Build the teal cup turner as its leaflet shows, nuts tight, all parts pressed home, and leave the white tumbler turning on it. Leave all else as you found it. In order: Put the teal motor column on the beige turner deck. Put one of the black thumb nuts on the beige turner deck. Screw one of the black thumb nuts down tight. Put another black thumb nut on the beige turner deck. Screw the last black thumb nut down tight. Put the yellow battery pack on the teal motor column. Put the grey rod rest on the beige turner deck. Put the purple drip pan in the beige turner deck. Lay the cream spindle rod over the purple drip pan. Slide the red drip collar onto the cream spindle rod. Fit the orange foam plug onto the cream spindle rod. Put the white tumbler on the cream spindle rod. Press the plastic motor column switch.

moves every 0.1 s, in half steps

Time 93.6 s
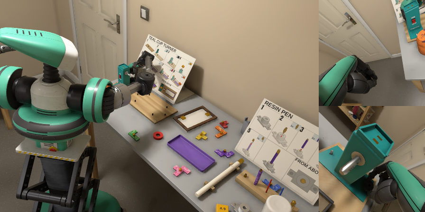C538 R471759658499600501421499561007t509533624i524564626m506545570r490542561l479541555e492704562 L374719619500600502464502407000t514456624i521446626m504447625r487449622l473447609e284682566

Ri493483494
Rt511516494
Rt509517494i497482494
Rt503499500i497500499
Rt501496500i498503500
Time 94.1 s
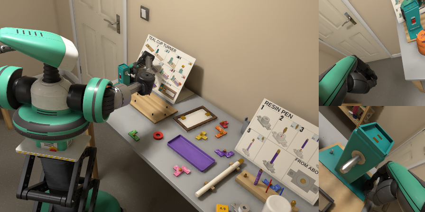C538 R472759658499600501421499561011t518530624i515567625m506545570r490542561l479541555e493704562 L374719619500600502464502407000t514456624i521446626m504447625r487449622l473447609e284682567

Rt500495500i500504500
Rt497496500i504502500
Rt490499500i510500500
Rt484504500i514496500
Rt485508500i514493500
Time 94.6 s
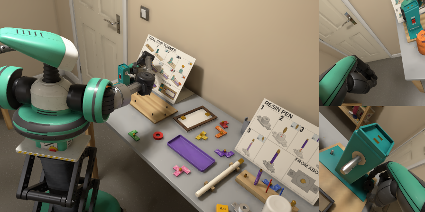C538 R471759658499600501421499561014t505528624i528567626m506545570r490542561l479541555e493704562 L374719619500600502464502407000t514456624i521446626m504447625r487449622l473447609e284682566

Rt493509500i507492499
Rt504512499i498488498
Rt511515498i491484496
Rt512514497i491483494
Rt513509498i492486495
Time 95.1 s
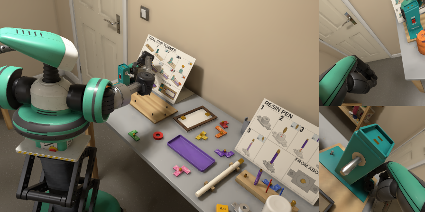C538 R471759658499600501421499561001t503537624i530561626m506545570r490542561l479541555e493704562 L374719619500600502464502407000t514456624i521446626m504447625r487449622l473447609e284682566

hold
Rt513509497i491486494
Rt513511496
Rt513513495i492484493
Rt513515495i493484494
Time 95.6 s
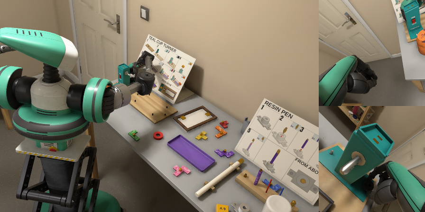C538 R471759658499600501421499561009t510531625i523565626m506545570r490542561l479541555e493704562 L374719619500600502464502407000t514456624i521446626m504447625r487449622l473447609e284682566

Rt512516494
Ri496482494
hold
Rt501497500i497501500
Rt500494500i499504500
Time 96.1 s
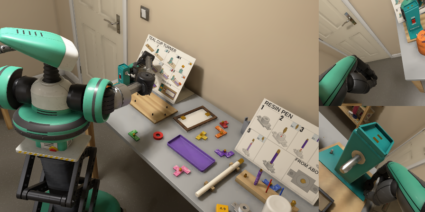C538 R472759658499600501421499561012t518529624i515567626m506545570r490542561l479541555e493704562 L374719619500600502464502407000t514456624i521446626m504447625r487449622l473447609e284682567

Rt498495500i502504500
Rt492498500i507502500
R500500500t486503500i513498500
Rt484507500i515493500
Rt490508499i510492499
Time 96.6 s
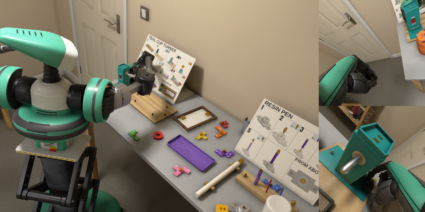C538 R471759658499600501421499561011t502530625i531566626m506545570r490542561l479541555e493704562 L374719619500600502464502407000t514456624i521446626m504447625r487449622l473447609e284682566

Rt499510499i501490498
Rt508514498i493486496
Rt512515498i490482495
Rt513509499i492486496
hold
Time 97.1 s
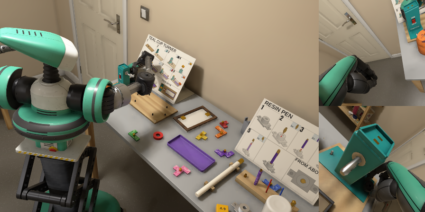C538 R471759658499600501421499561003t505536625i529562626m506545570r490542561l479541555e492704562 L374719619500600502464502407000t514456624i521446626m504447625r487449622l473447609e284682566

Rt513509497i493486494
Rt513511496i492485494
Rt513512495i492484493
Rt513514495i493484494
Rt511516494i494483493
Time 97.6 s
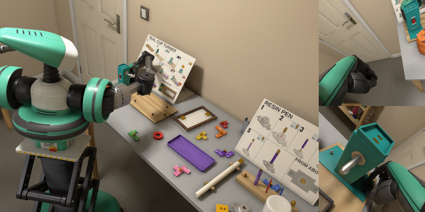C538 R471759658499600501421499561009t512531625i522566626m506545570r490542561l479541555e492704562 L374719619500600502464502407000t514456624i521446626m504447625r487449622l473447609e284682566

Rt510517494
Ri498482494
Rt502499500i497500500
Rt501495500i498503500
Rt500495500i500504500
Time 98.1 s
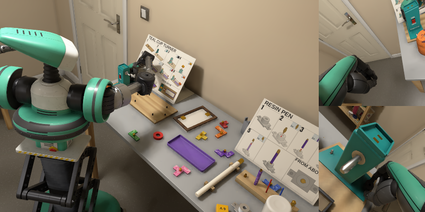C538 R472759658499600501421499561013t517528625i515567626m506545570r490542561l479541555e493704562 L374719619500600502464502407000t514456624i521446626m504447625r487449622l473447609e284682567

Rt496497499i505502499
Rt489501500i511499500
Rt484505500i515495500
Rt486508500i513493500
Rt495509499i505491499
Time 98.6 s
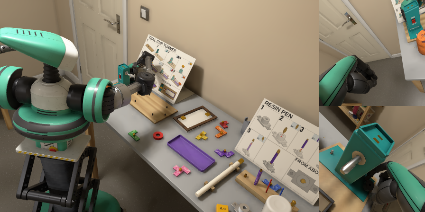C538 R471759658499600501421499561008t501531624i532564625m506545570r490542561l479541555e493704562 L374719619500600502464502407000t514456624i521446626m504447625r487449622l473447609e284682566

Rt505513499i496488498
Rt512515498i491483495
Rt513509499i491485495
Rt513509498i492486495
Ri492486495
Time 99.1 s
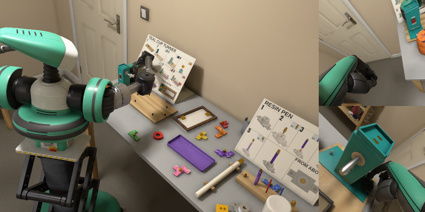C538 R471759658499600501421499561003t505536624i529562626m506545570r490542561l479541555e492704562 L374719619500600502464502407000t514456624i521446626m504447625r487449622l473447609e284682566

Rt512510497i492485494
Rt513511496i492485494
Rt514513495i493484493
Ri494483493
Rt512516494
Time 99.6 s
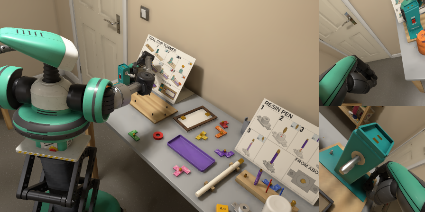C538 R471759658499600501421499561009t513531625i519565626m506545570r490542561l479541555e492704562 L374719619500600502464502407000t514456624i521446626m504447625r487449622l473447609e284682566

Ri497482494
Rt504499500i496500500
Rt503496500i498502500
Rt502495500i499504500
Rt499496499i502503499
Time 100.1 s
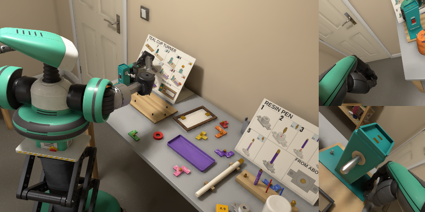C538 R471759658499600501421499561015t518526624i515569626m506545570r490542561l479541555e493704562 L374719619500600502464502407000t514456624i521446626m504447625r487449622l473447609e284682566

Rt492499500i509501500
Rt485503500i514497500
Rt485507500i515493500
Rt491509500i509492500
Rt501511499i499489498
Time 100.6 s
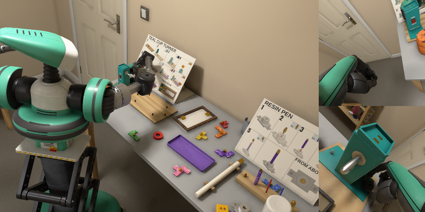C538 R471759658499600501421499561006t501533624i533563626m506545570r490542561l479541555e493704562 L374719619500600502464502407000t514456624i521446626m504447625r487449622l473447609e284682566

Rt509515498i492485496
Rt512515497i490483494
Rt513509499i492486496
Rt513509498i493486495
Rt514510497i493486494
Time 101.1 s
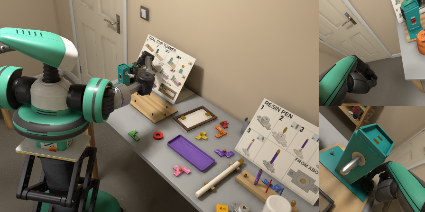C538 R471759658499600501421499561004t506535625i528563626m506545570r490542561l479541555e493704562 L374719619500600502464502407000t514456624i521446626m504447625r487449622l473447609e284682566

Rt513511496i492485494
Rt513513495i492484493
Rt512514495
Rt511516494i495483494
Rt510517494
